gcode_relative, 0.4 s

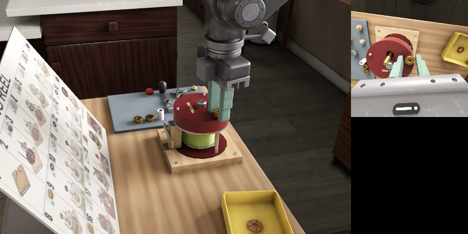R 532 153 122, 0 0 -100, -62 79 0, 28. Camera 480 811 515, 17 -83 -53, -98 -21 1

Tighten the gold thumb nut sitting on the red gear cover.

G91 G1 X-0.6 Y0.5 Z-0.1 A0.3 B-0.2 C25.0 S26.4
